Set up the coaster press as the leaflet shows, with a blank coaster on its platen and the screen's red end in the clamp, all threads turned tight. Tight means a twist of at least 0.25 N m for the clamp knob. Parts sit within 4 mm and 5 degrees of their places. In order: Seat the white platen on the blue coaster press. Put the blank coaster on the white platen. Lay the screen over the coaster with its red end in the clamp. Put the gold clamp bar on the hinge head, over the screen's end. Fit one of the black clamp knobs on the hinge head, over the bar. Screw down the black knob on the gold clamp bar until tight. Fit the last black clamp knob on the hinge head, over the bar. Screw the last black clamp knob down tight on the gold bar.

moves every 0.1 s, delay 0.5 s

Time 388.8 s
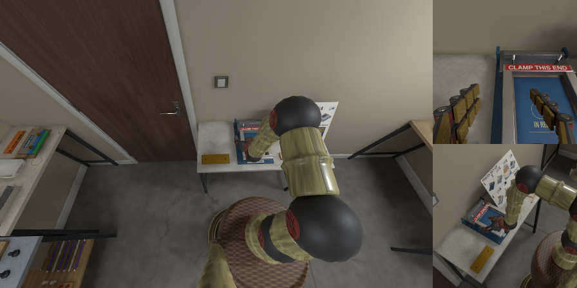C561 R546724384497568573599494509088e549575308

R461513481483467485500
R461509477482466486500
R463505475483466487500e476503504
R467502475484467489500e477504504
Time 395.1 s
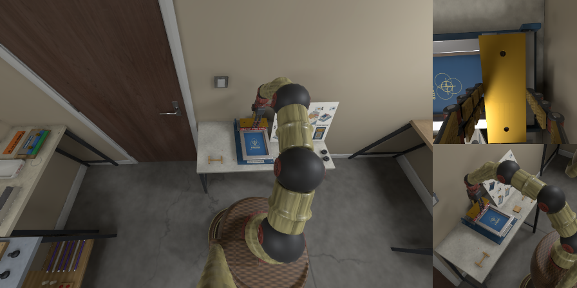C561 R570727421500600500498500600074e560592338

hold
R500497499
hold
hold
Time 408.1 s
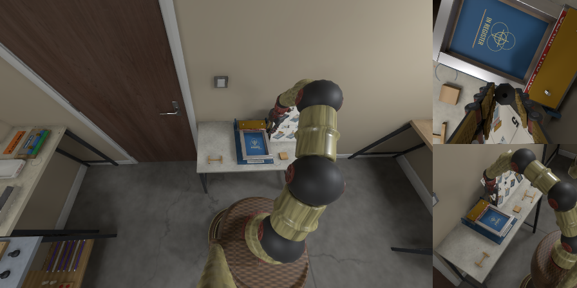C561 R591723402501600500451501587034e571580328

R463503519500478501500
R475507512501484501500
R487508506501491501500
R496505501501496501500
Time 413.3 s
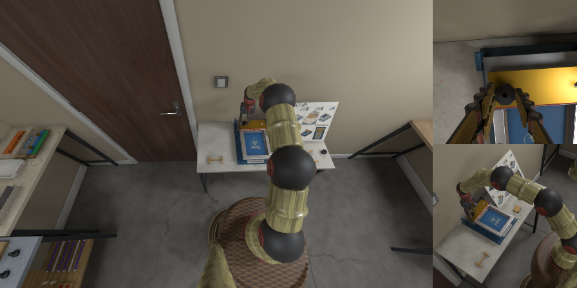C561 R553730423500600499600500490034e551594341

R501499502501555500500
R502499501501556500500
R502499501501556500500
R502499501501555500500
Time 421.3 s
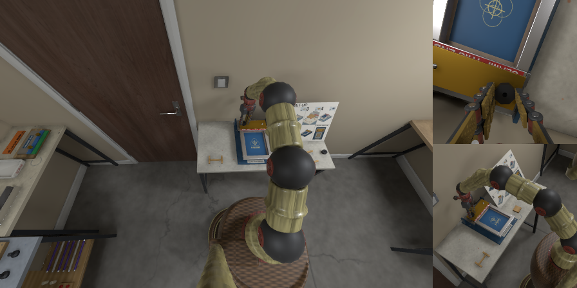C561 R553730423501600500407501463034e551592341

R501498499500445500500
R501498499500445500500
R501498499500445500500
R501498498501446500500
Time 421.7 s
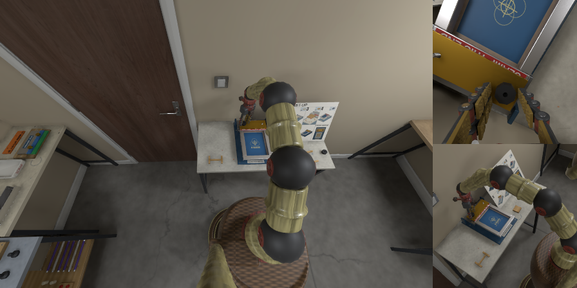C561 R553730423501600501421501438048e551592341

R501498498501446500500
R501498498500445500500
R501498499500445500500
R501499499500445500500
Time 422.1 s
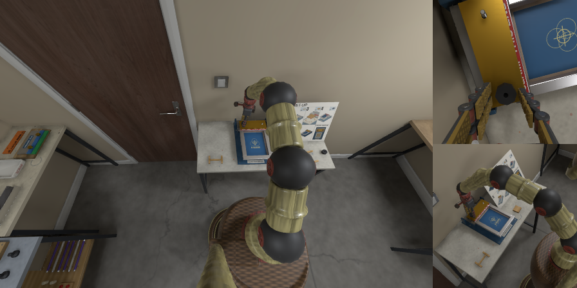C561 R553730423500600500491500400048e552592341

R501498499500446500500
R501498499501446500500
R501498499501445500500
R501498498500445500500
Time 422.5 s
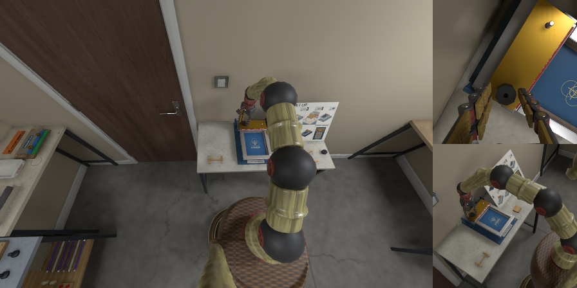C561 R553730423499600500567501426048e552592341

R500498498500445500500
R500498498501446500500
R501499498501446500500
R501498499501445499500
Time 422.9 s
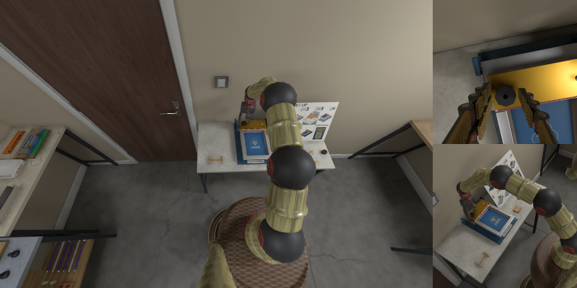C561 R553730423499600500600501498048e552592341

R501498499500445499500
R501498499500446500500
R501498499500446500500
R501498498501445500500
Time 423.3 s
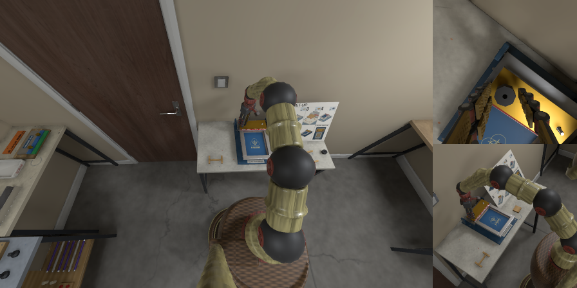C561 R553730423499600499569501572048e552593341

R501498498501447500500
R501498499500454500500
R501498499500462500481
R501498499500472500500
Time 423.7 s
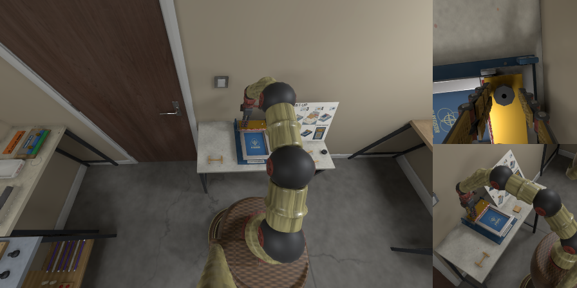C561 R553730423500600499494501600048e551593341

R501498498500482500500
R501498499500491500500
Re500510500
hold
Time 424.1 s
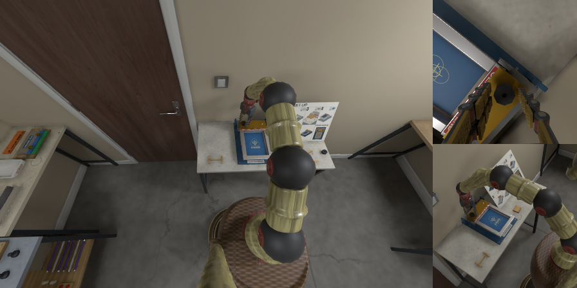C561 R553730423501600500426501567048e551592341

hold
hold
R500498499501500500490
hold
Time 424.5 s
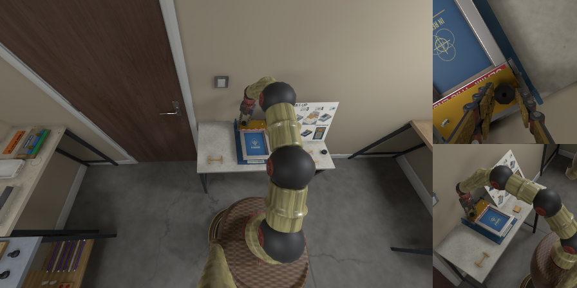C561 R553730423501600499409501542035e551592341

hold
R500498499500513501500
R500498499500528501500
R500498499500542500500
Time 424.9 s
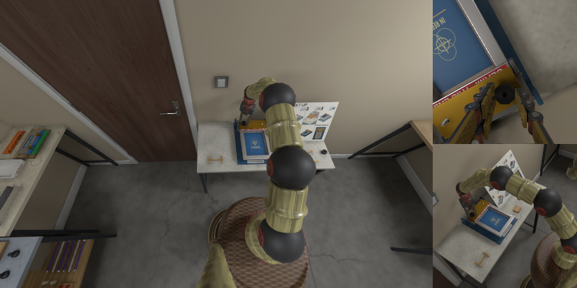C561 R553730423501600499409501542035e551593341

R500498499500551501500
R500498499500555501500
R499498499500555501500
R499498500500555501500
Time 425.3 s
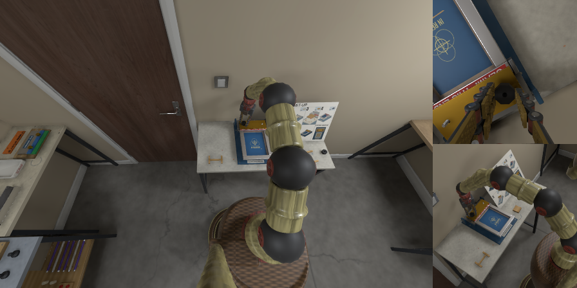C561 R553730423501600500412501548035e551593341

R499498500500555501500
R499498500500555501500
R499498500500555501500
R499498501500555501500
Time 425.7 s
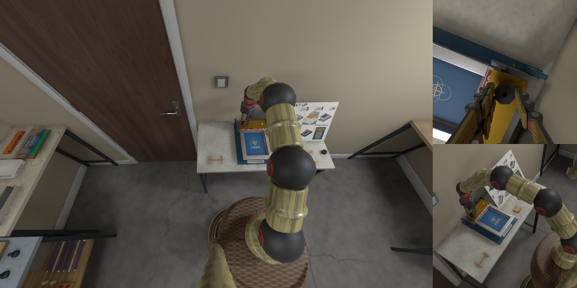C561 R553730423501600499465501594034e551593341

R499498501500555501500
R499498501500556501500
R500498501500556501500
R500498501501555501500
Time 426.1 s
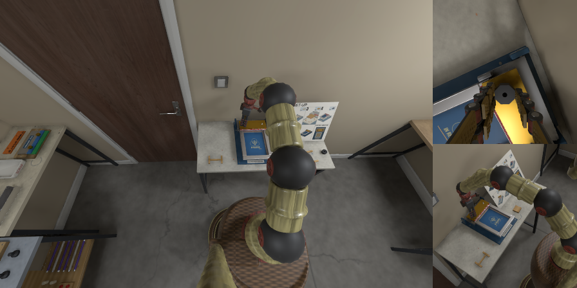C561 R553730423500600499544501590034e551593341

R500498501501555501500
R500498501501555501500
R500498501501555501500
R501498501501555501500
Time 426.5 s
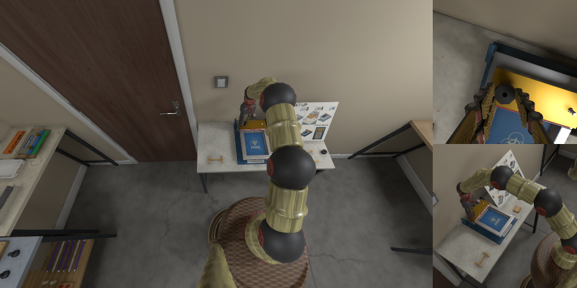C561 R553730423500600499596500528034e551593342

R501498501501555501500
R501498501501555501500
R501498501501555500500
R501498501501555500500
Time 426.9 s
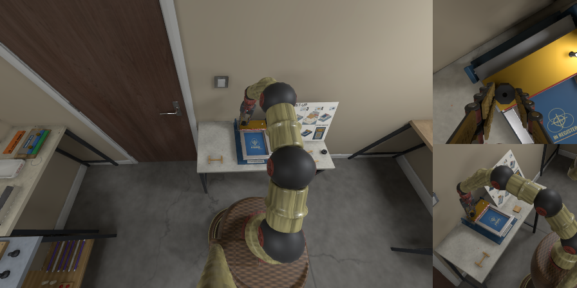C561 R553730423500600500586500449034e552593341

R501498500501555500500
R501498500501555500500
R501498500500554500500
R501498500500547500500
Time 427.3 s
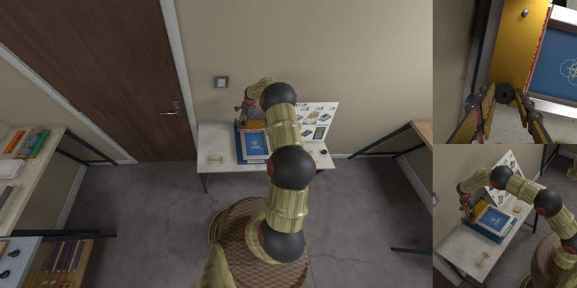C561 R553730423500600500521500402034e552592341

R501498499500538500513
R501498499500528500500
R501498499500517500500
R501498499501496500500
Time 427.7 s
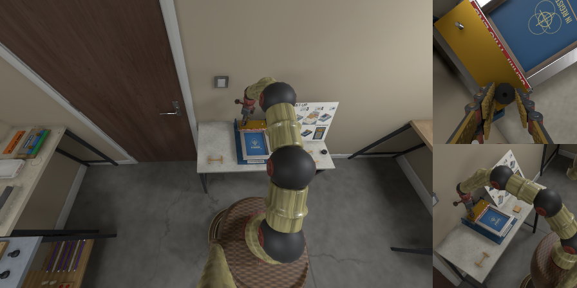C561 R553730423501600500443501418034e551592341

R501498499500476500500
R501498498500460500500
R501498499500450500500
R501498499500446500500
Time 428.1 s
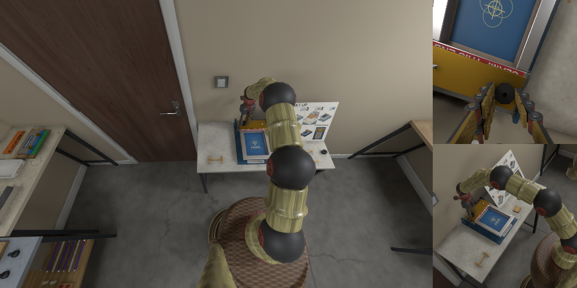C561 R553730423501600500407501463034e551592341

R501498499500445500500
R501498498500445500500
R501498498500446500500
R501498499500446500500
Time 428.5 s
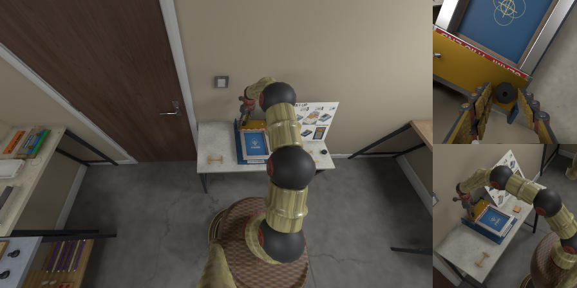C561 R553730423501600500421501438048e551592341

R501498499500445501500
R501498499500445501500
R501498499501445500500
R501498498501446500500
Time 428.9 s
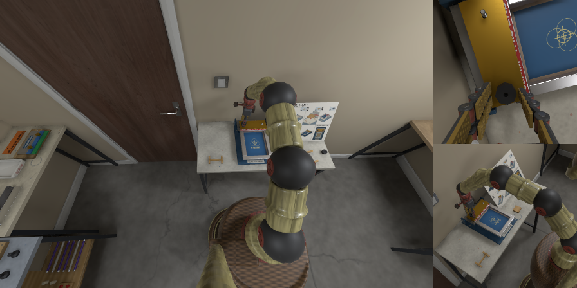C561 R553730423500600501491501400048e551592341

R501498498500446500500
R501498499500445500500
R501499499501445500500
R501499498501446500500
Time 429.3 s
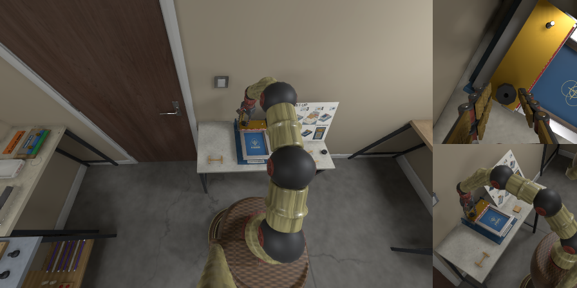C561 R553730423499600500567501426048e552592341

R501498498500446499500
R501497499500445499500
R501498499501445500500
R501499498501445500500
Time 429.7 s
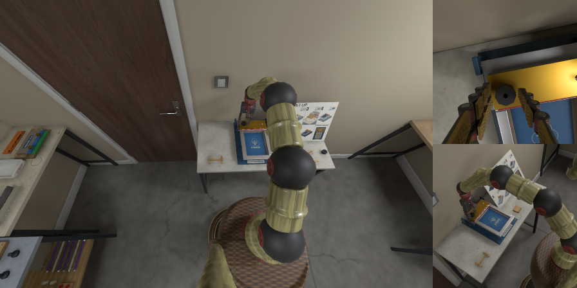C561 R553730423499600500600501499048e552593341

R501498498500445500500
R500498499500446500500
R501498499500446500500
R501498499500445500500
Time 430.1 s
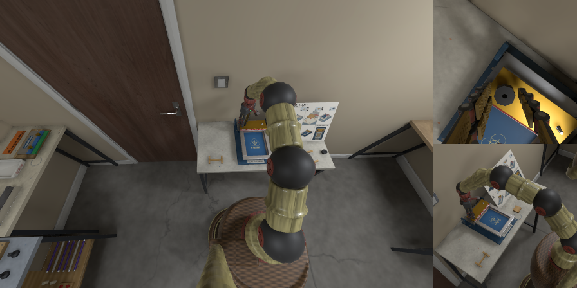C561 R553730423500600499569501572048e552593341

R501498499501447500500
R501498498501454500500
R501498498500462500481
R501497499500472500500
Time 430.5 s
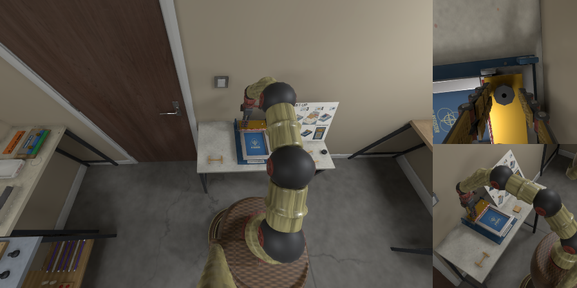C561 R553730423500600499494501600048e551593341

R501498499500482500500
R501499499500491500500
Re501510501
hold
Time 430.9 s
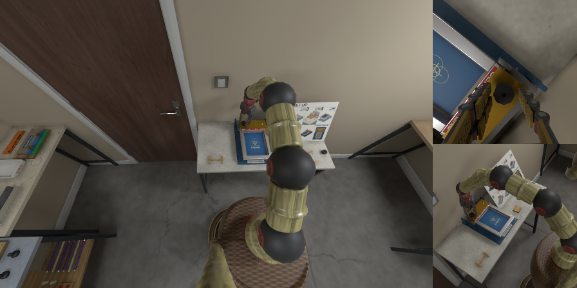C561 R553730423501600500426501567048e551592341

R500498499
hold
hold
R500498499501513500490
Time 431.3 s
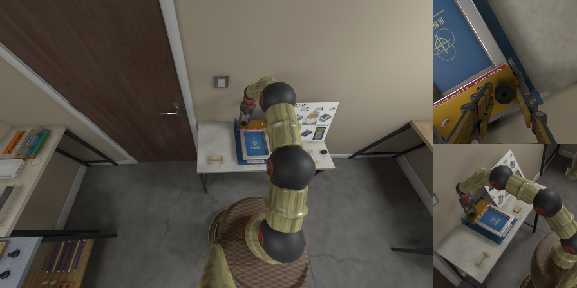C561 R553730423501600499409501542039e551593341

R500498499501528500500
R500498499500542501500
R499498499500551501500
R499498499500555501500
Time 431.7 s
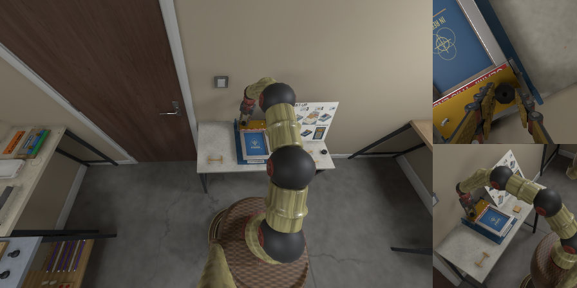C561 R553730423501600499409501542035e551593341

R499498499500555501500
R499498499500555501500
R499498500500556501500
R499498500500556501500
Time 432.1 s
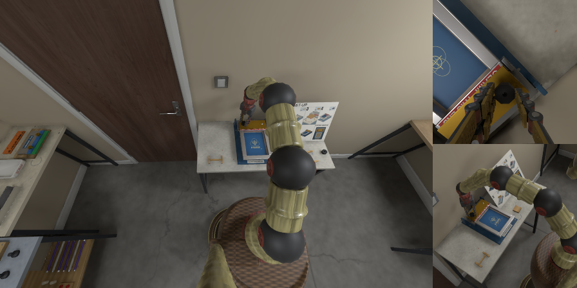C561 R553730423501600499430501572035e551593341

R499498500500556501500
R499498501500556501500
R499498501500556501500
R499498501500555501500
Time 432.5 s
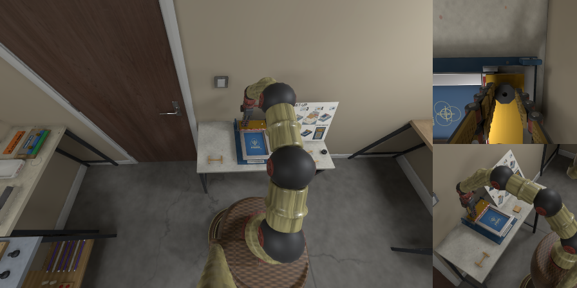C561 R553730423501600499504501600034e551593341

R499498502501555501500
R499498502501556501500
R500498502500556501500
R500498502501556501500
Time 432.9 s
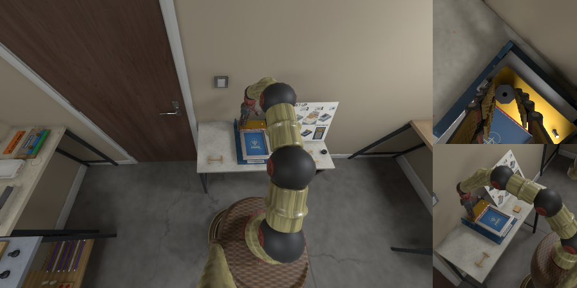C561 R553730423500600499576501565034e551593341

R501498502501555500500
R501498502501555500500
R501498501501556500500
R501498501501556500500
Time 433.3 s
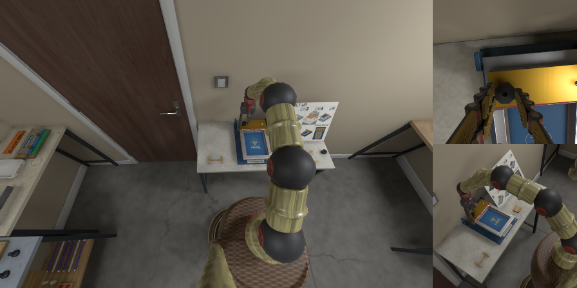C561 R553730423500600499599500488034e551593342

R501498501501555500500
R502498501501555500500
R502498500500556500500
R502498500500556500500
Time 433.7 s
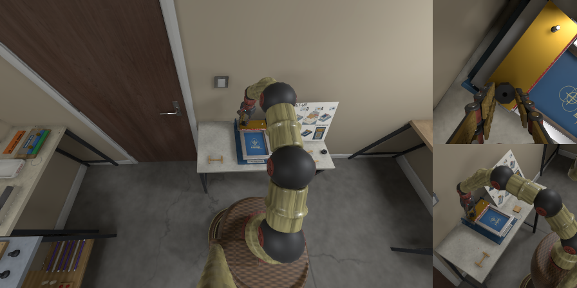C561 R553730423500600500559500419034e552593342

R502498500500554500500
R501498499500547500500
R501498499500539500500
R501498499500528500500
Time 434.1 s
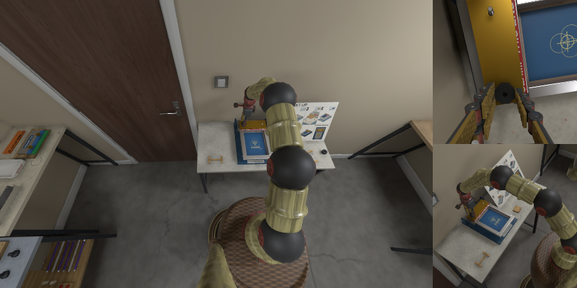C561 R553730423500600500481500402034e552592341

R501498499500519500513
R501498499500510500500
hold
hold
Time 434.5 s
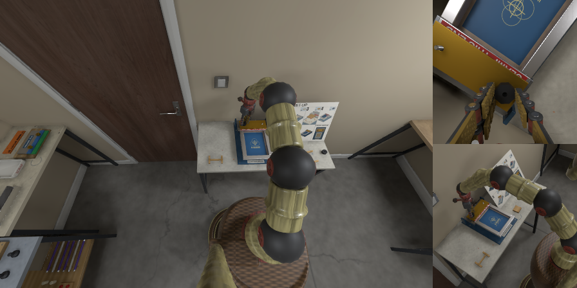C561 R553730423501600501418501443034e551592341

hold
hold
R501498498500498500500
R501498498500487500500
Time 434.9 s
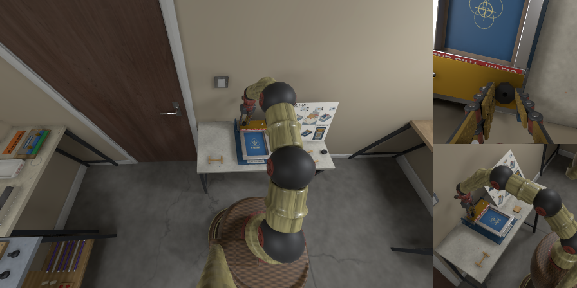C561 R553730423501600500404501471034e551592341

R501498499500473500500
R501498499500459500500
R501498499500450500500
R501498499500447500500
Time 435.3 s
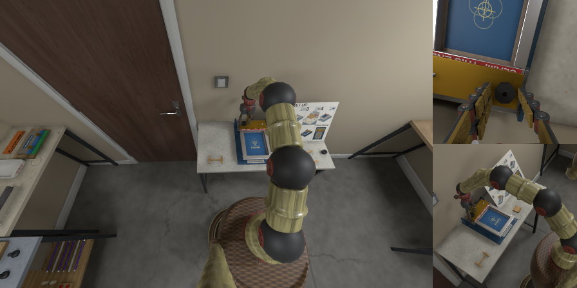C561 R553730423501600500404501471048e551592341

R501498499501446500500
R501498498501446501500
R501498498500446500500
R501498498500446500500
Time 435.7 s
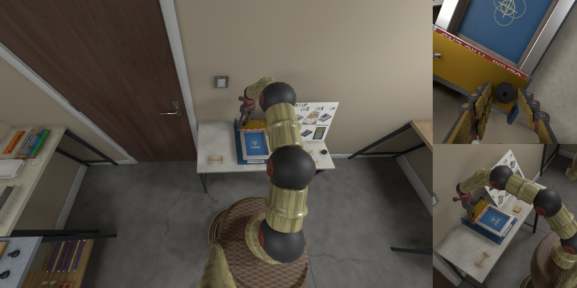C561 R553730423501600500421501438048e551592341

R500498499500446500500
R501498499500446500500
R501498499500445500500
R501498499501445500500
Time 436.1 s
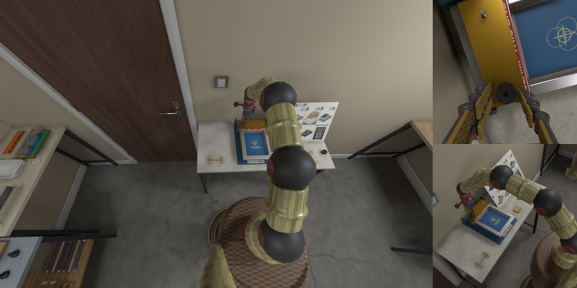C561 R553730423500600501490501400048e552592340

R501498499501446500500
R501498498500446500500
R501498499500446499500
R501498499501446500500
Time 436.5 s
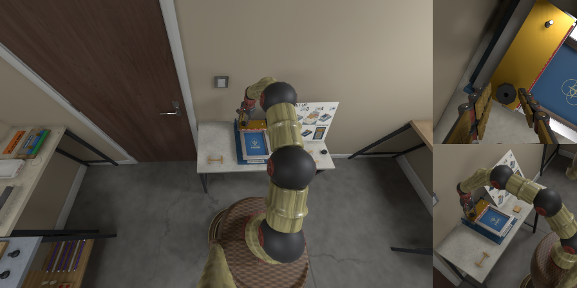C561 R553730423499600500566501425048e552592341

R501498498501446500500
R501498498500446500500
R501498498500446500500
R501498499501446500500
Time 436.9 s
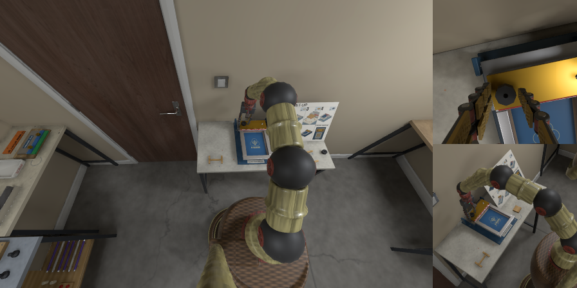C561 R553730423499600500600501497048e552592341

R501498499501447500500
R501498498500454499500
R501498498500462499460
R500498499500472500460
